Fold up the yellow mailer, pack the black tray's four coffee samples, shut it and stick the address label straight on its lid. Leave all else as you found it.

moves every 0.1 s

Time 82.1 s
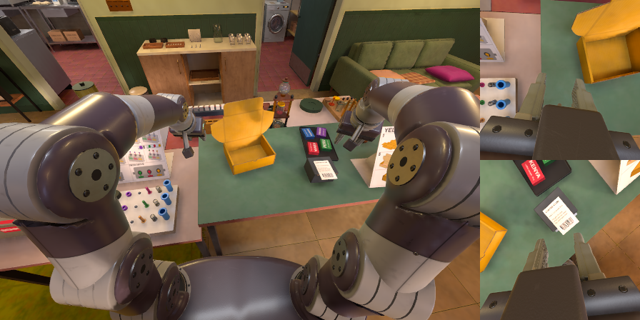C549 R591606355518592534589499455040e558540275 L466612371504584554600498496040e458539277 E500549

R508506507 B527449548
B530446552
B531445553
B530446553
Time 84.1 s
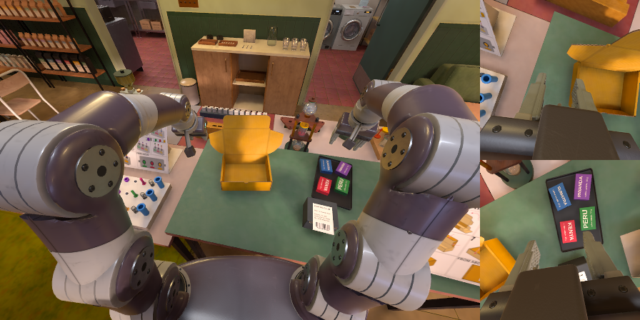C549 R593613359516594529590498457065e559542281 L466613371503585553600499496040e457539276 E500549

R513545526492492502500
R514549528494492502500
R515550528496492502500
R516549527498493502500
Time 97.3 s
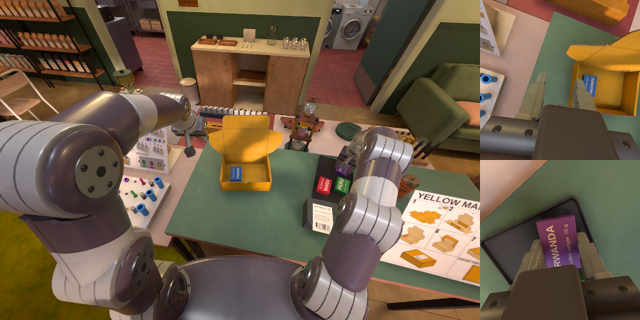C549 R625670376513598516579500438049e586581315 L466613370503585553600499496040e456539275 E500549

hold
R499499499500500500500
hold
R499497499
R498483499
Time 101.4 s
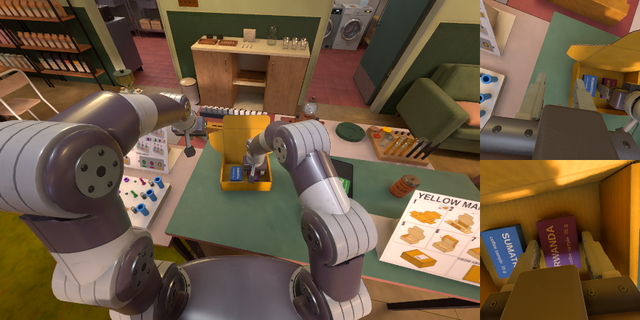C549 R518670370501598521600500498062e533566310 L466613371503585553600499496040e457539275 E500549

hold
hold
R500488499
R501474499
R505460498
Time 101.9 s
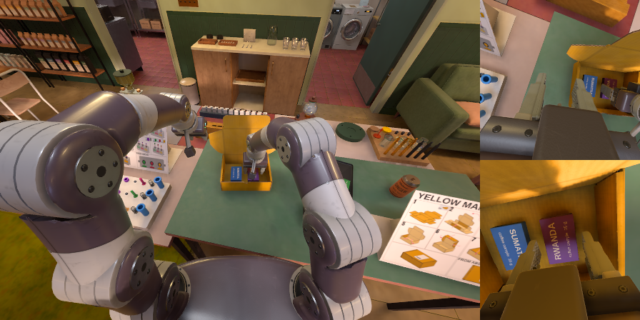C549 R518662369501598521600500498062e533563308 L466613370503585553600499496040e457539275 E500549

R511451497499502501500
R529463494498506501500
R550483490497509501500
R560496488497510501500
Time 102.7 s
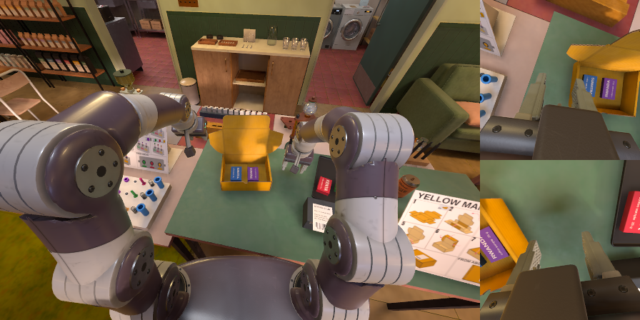C549 R561651361504599516596501474062e552552297 L466613371503585553600499496040e457539276 E500549

R563501487501511498500
R561501488501510497500
R559502488501510497500
R550506490502509498500
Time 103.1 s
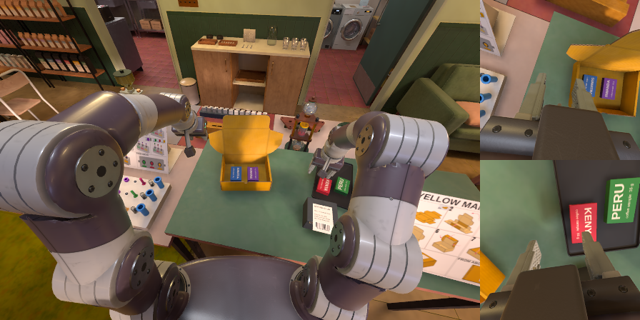C549 R586652356508598518591500460062e562552295 L466613371503585553600499496040e456539276 E500549

R539509492502507499500
R523507495501504499500
hold
hold
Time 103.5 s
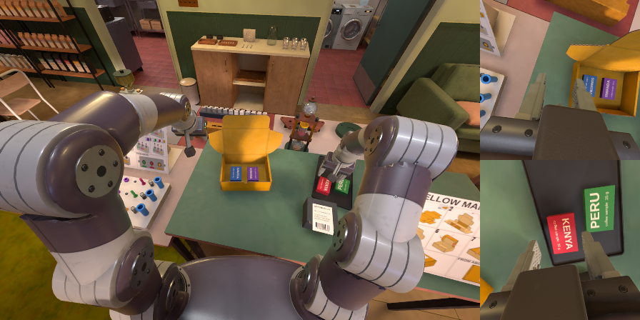C549 R594654354509598518589500455062e567554295 L466613371503585553600499496040e456539275 E500549

hold
R501513497500501500500
R502526496
R502526497500501500500
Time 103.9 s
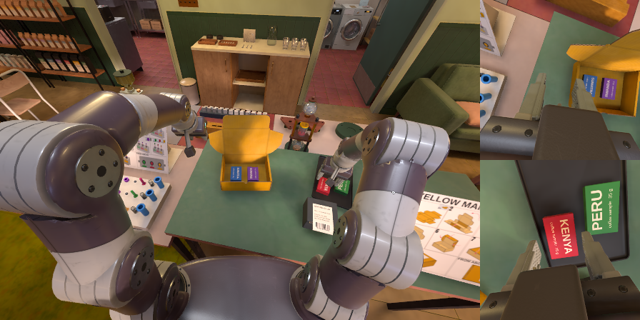C549 R595662354509598518589500454062e568557298 L466613371503585553600499496040e456539276 E500549

R500521498
R499518498
R500516499
R500508500
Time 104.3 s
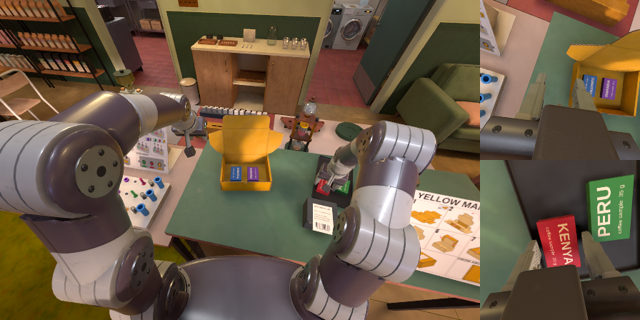C549 R595670353509598518589500454062e570561302 L466613371503585553600499496040e456539275 E500549

R499502499
hold
hold
R500499499
R500499499500500500497
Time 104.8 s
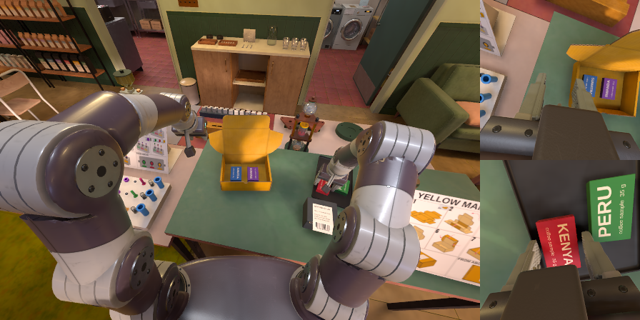C549 R595670353510598518589500454062e571561302 L466613371503585553600499496040e456539276 E500549

hold
R500499499500500500497
hold
R500499500500500499497
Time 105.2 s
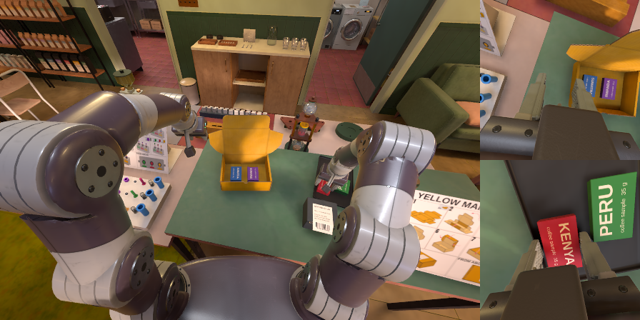C549 R595670353510598518589500454053e571561302 L466613371503585553600499496040e456539276 E500549

hold
R499499499501500500497
hold
R500499499500500500497
hold
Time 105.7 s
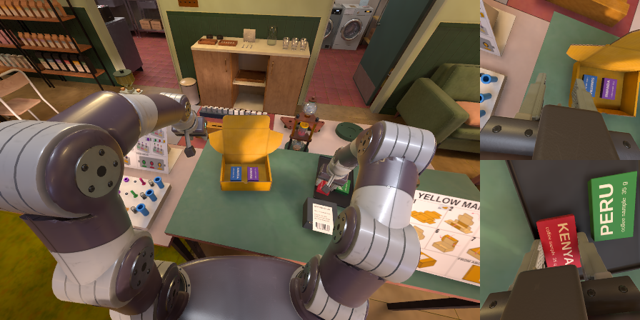C549 R595670353510598519589500454050e570561302 L466613371503585553600499496040e456539276 E500549

R500500499500500500497
hold
hold
R498484500499500500500
R494469500498500500500
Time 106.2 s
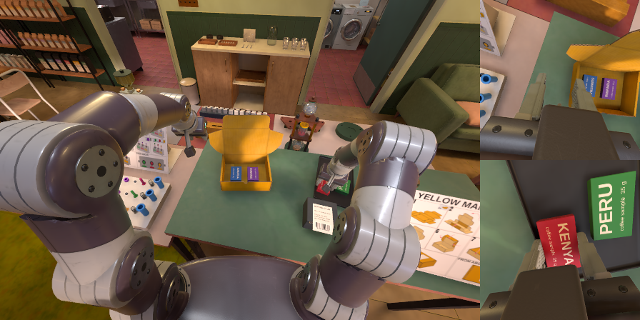C549 R595667353510598518589500454049e570560301 L466613371503585553600499496040e456539275 E500549

R479466501493498498500
R461470503489495495500
R451475505492492493500
R446479506497490494500
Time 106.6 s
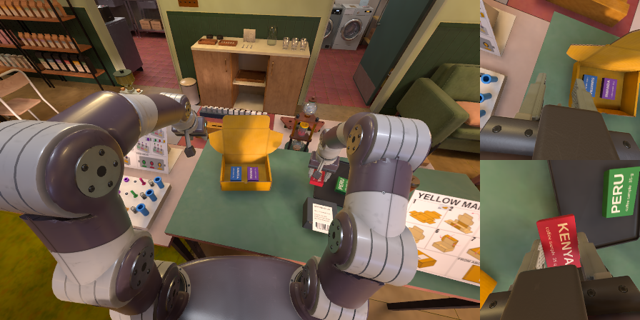C549 R581654355515598508591489461049e559554298 L466613371503585553600499496040e456539275 E500549

R443482506501489496500
R442484507503488497500
R442487509504488499500
R442490511505489501500
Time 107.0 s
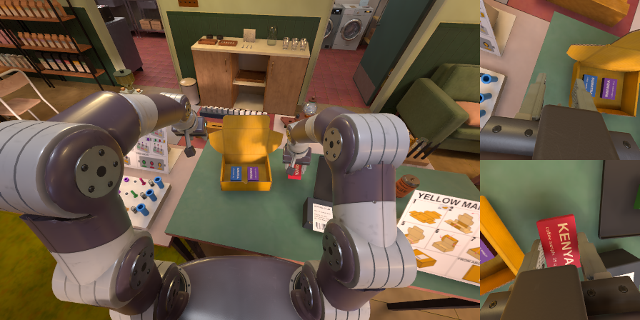C549 R556648359519597514596484477049e547551295 L466613371503585553600499496040e457539276 E500549

R441492512505490503500
R441493512504491504500
R441495512502492505500
R441497511501493506500
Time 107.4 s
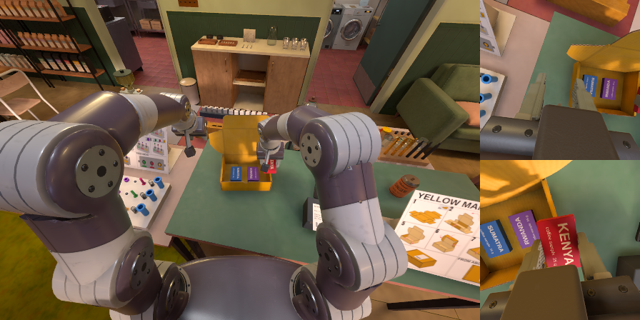C549 R531645365513597522599489489049e538552296 L466613371503585553600499496040e457539276 E500549

R440500510501494506500
R441503508500494506500
R447513506499495506500
R456524504499497505500
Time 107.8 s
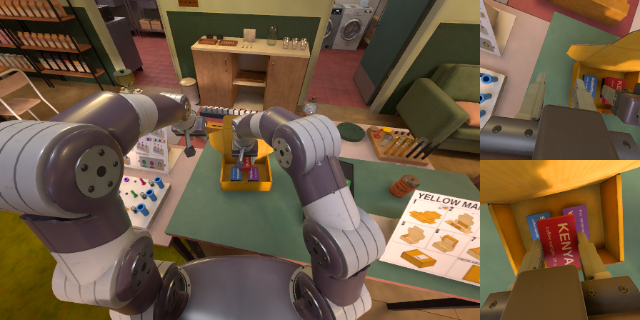C549 R506648369504598522600497497049e529558302 L466613371503585553600499496040e457539275 E500549

R474533502499498503500
R491537500
R499531499
R500521499
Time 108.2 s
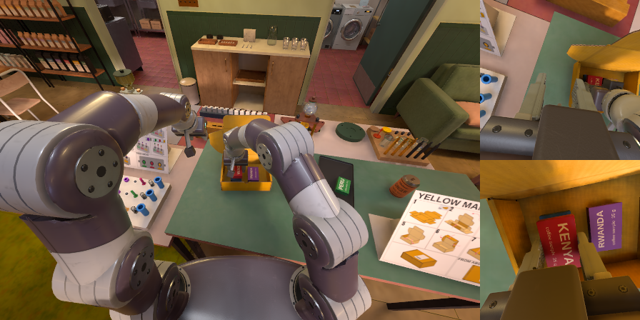C549 R499662369501598520600499499049e524566308 L466613370503585553600499496040e457539275 E500549

R500510498
hold
hold
hold
R501501499500500500516
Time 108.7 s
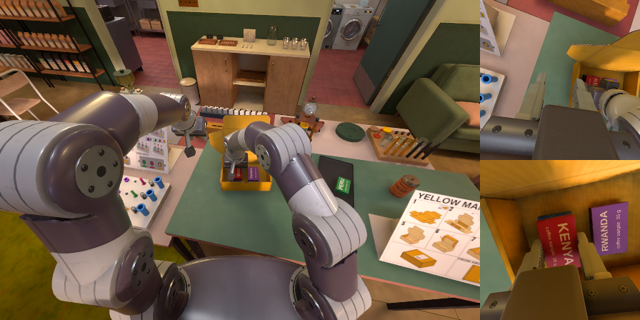C549 R499665369501598521600499499049e523567308 L466613371503585553600499496040e457539275 E500549

hold
hold
R500499500
hold
hold
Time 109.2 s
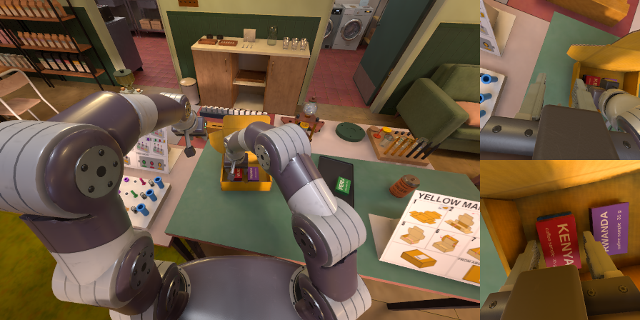C549 R499665369501598520600499499065e523567309 L466613371503585553600499496040e457539275 E500549

R500491499
R500478499
R507467499501500501500
R519462499
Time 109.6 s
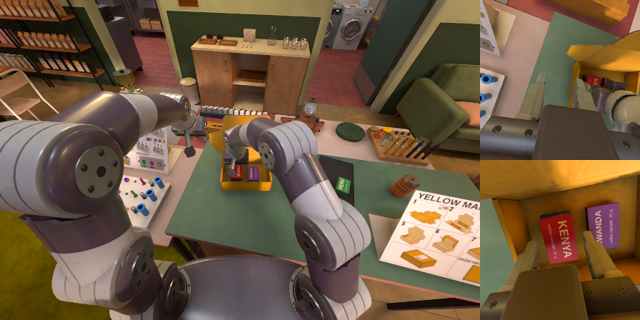C549 R501657369500598521600500499065e526563305 L466613370503585553600499496040e457539275 E500549

R534469497501502501500
R549483496501503501500
R558494494500504500500
R560498493499506499500
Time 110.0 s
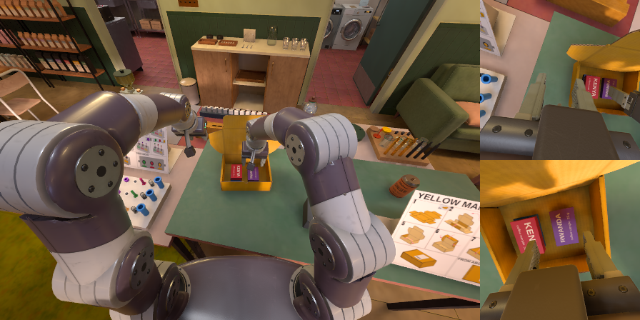C549 R520648368500597523600502495065e536555300 L466613371503585553600499496040e457539276 E500549

R560500492498507497500
R560502491496507496500
R560502492495508497500
R561503492495509497500
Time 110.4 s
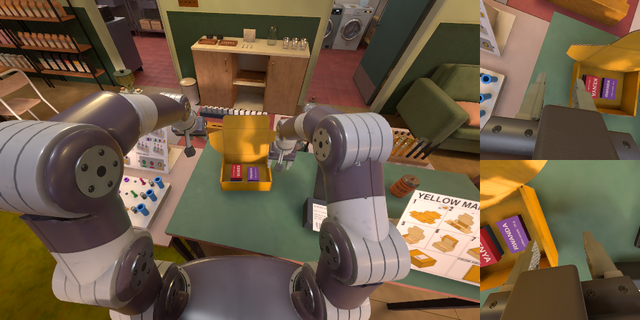C549 R546649364505598518599498484065e547553298 L466613371503585553600499496040e457539276 E500549

R561503492496510497500
R560503492496510497500
R560503492496511498500
R560503492498511499500
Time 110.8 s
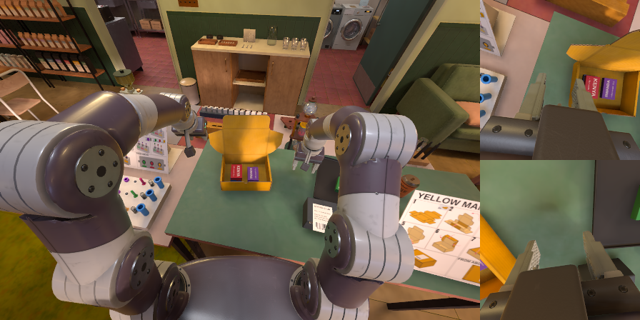C549 R572650361509599510595494470065e557554299 L466613371503585553600499496040e457539275 E500549

R560503491500511500500
R561503490501511500500
R560502490503510500500
R557501490505510499500
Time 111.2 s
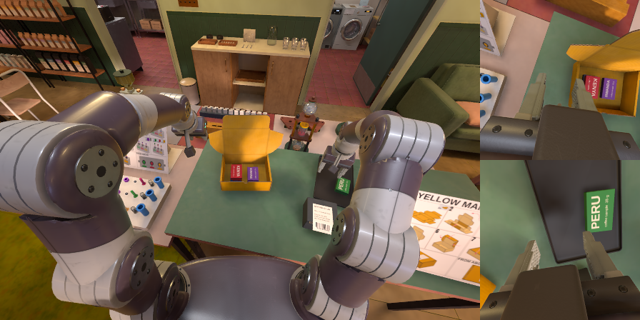C549 R598652357509599511589497455065e569556299 L466613371503585553600499496040e456539275 E500549

R550503490506509499500
R539506490506507499500
R525506493504505499500
R511503497
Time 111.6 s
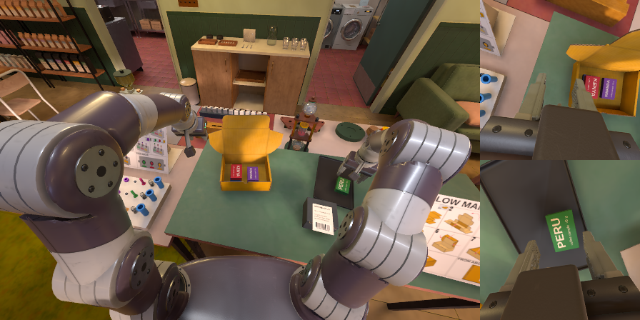C549 R615654353511598517584501446065e577558297 L466613371503585553600499496040e456539276 E500549

hold
hold
hold
hold
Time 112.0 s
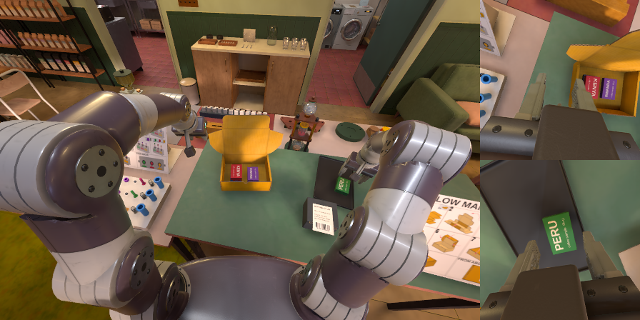C549 R616654353511598517584500445065e577558297 L466613371503585553600499496040e456539276 E500549

R499513500500496499500
R499526500500493499500
R499526500500494500500
R499521499
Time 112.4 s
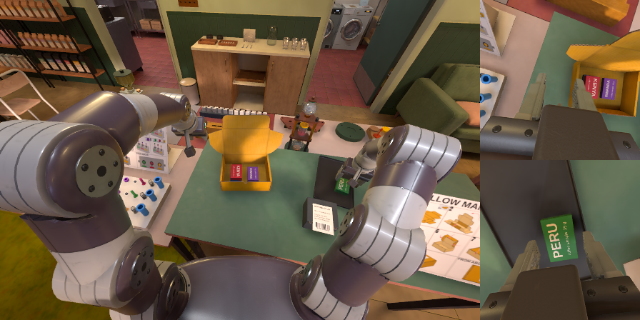C549 R616663353510598518588499452065e580563300 L466613371503585553600499496040e456539275 E500549

R499517499501499500500
R499515499
R500508499
hold
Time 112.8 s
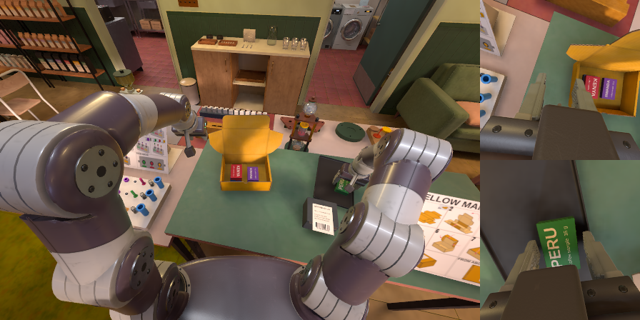C549 R616669353510598518588500453065e581566302 L466613371503585553600499496040e456539275 E500549

R499499499
R499499499
R499499499500500500497
hold
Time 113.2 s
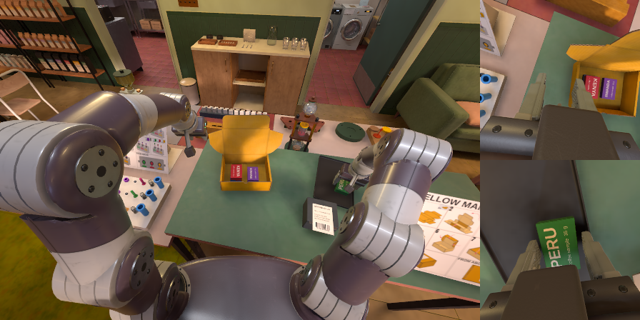C549 R616670353510598518588500452062e581566302 L466613371503585553600499496040e456539275 E500549

R499499499500500500497
hold
R500499499500500500497
hold
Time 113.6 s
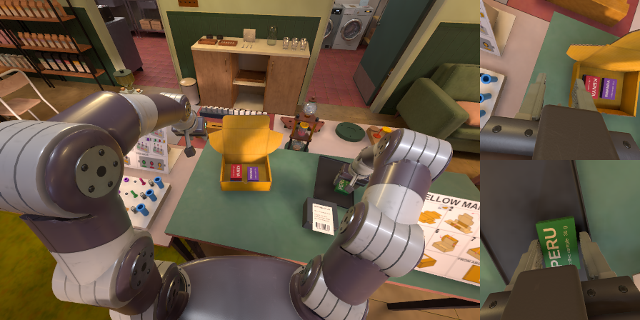C549 R616670353510598518588500453056e581566302 L466613371503585553600499496040e456539275 E500549

R499498499500500500497
hold
R499499500500500500497
hold
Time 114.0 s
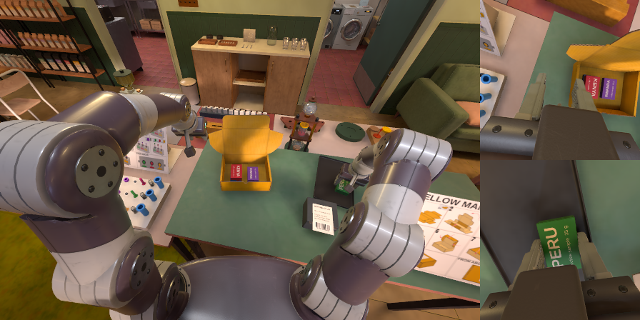C549 R616670353510598518588500452050e581566302 L466613371503585553600499496040e456539276 E500549

R500499499500500500497
hold
R499499499500500500497
hold
hold
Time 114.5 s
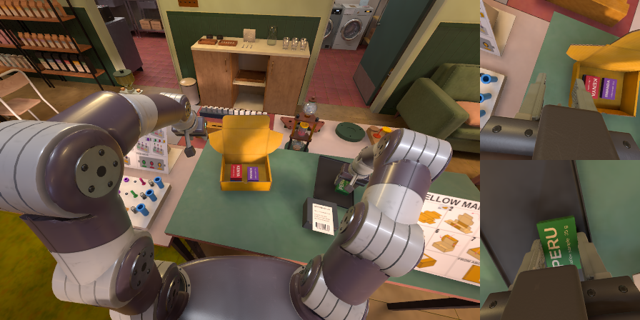C549 R616670353510598518588500452049e581566302 L466613371503585553600499496040e456539276 E500549

R498483500
R494469500500499500500
R477468503499496500500
R459474506498493501500
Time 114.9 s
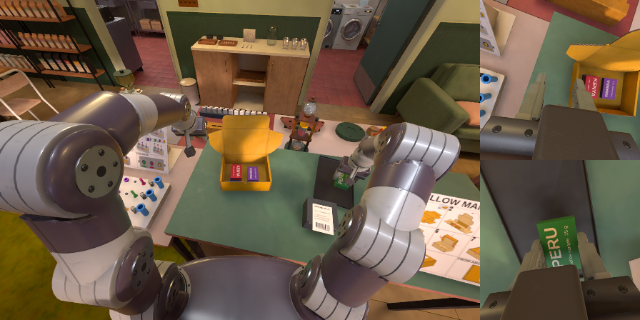C549 R608659355509598517590500456049e577560299 L466613371503585553600499496040e456539276 E500549

R449482508498492502500
R444488509498491503500
R442489508498491503500
R441489507499491502500
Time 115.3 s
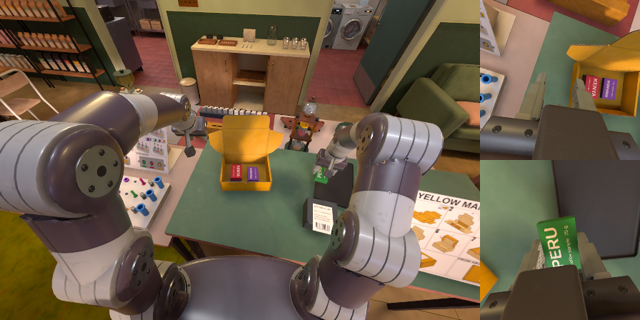C549 R584653359504599515595501468049e565555298 L466613371503585553600499496040e456539275 E500549

R441489508500492502500
R441489508500492502500
R442489509500492502500
R441490509501493502500
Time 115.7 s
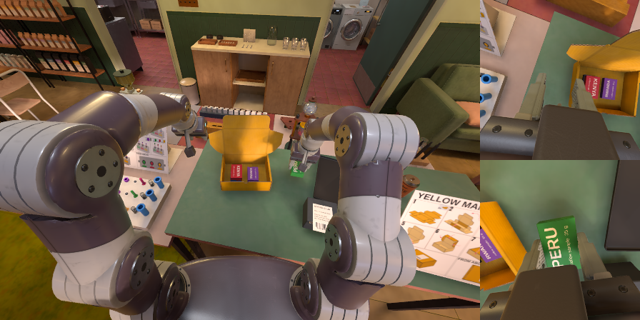C549 R559649363501599516598502480049e555553298 L466613371503585553600499496040e457539275 E500549

R441491509501493501500
R442492509501492500500
R441495509502492500500
R442498508503492499500
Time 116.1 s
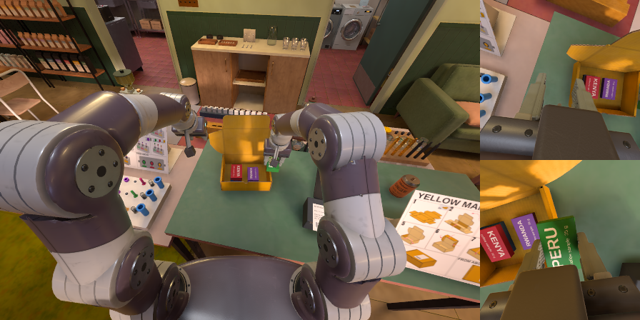C549 R534646367500598518600501491049e544553299 L466613371503585553600499496040e457539275 E500549

R447509506503492499500
R456522504502493499500
R474532502
R491537500501499501500
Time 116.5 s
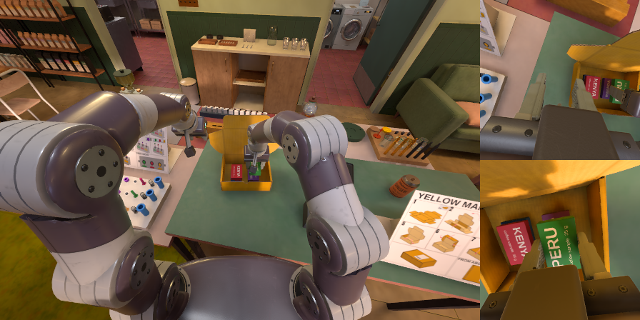C549 R519657369501598520600499499049e535559304 L466613371503585553600499496040e457539275 E500549

R499530500
R501520499
R500510499
R500503499
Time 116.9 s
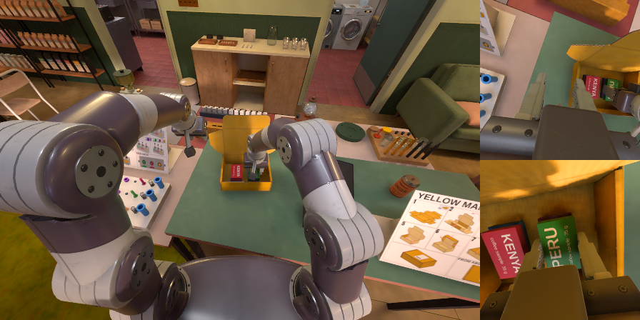C549 R518665369500598521600500499049e534563308 L466613370503585553600499496040e457539275 E500549

hold
hold
R500500499500500500517 L505504504501511508526
L510509508502523516500
L513511510502526519500
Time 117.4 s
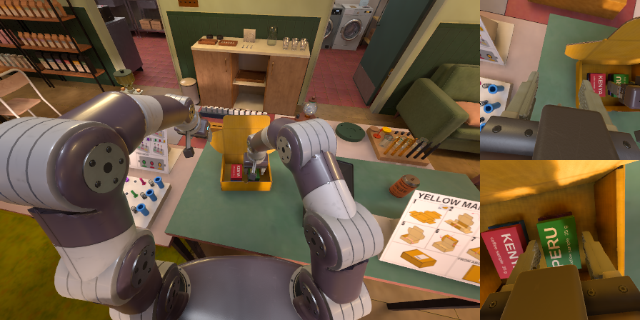C549 R518665369500598520600500499066e534564308 L468615373502584553597511479066e458540278 E500549

R501497500 L514512510503526519500
R501483499 L518516512503526518500
R502468500502500500500 L521518514503524517500
R509457504506499500500 L520516513502519513500
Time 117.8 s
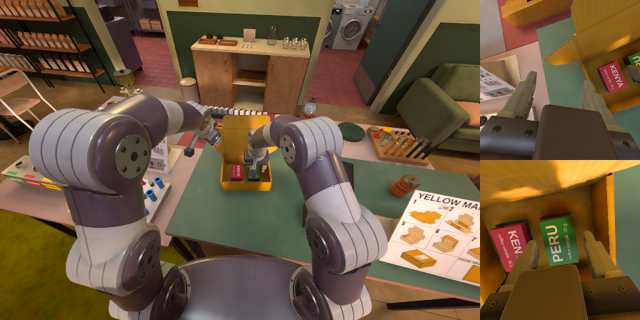C549 R519658369500598522600500499066e535560305 L476623378500583556575537445066e461542285 E500549

R518452508510497500500 L516512509501514509500
R523456508514487498500 L510506504501507505500
R523466506515476494500 L503500501501502501500
R520473506513472490500 L500499499
